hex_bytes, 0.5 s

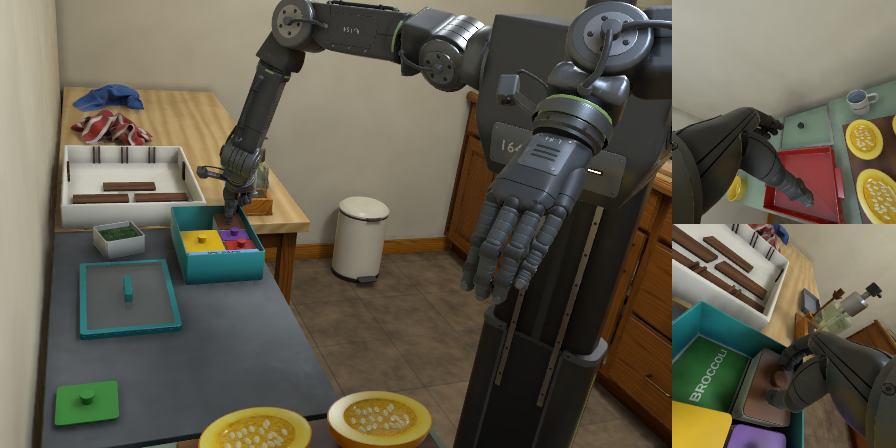R -173 590 1334, -5 100 0, -10 0 100, 36, tips 13 15 104, 20 64 104, 5 63 104, -8 35 52, -18 33 47. L 172 235 492, 0 100 0, 62 0 79, 81, tips 13 10 103, 18 -89 104, 3 -90 105, -11 -90 102, -24 -88 86. Base. Camera 1511, 5 40 92, 99 -12 0

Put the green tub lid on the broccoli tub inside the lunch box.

90C4B261F80C7EF4C06DA80081580880383080F8018038098017FC81E7FA80180D7FD7FE801800800800000800800800800800800800800800800800800800800800800800800
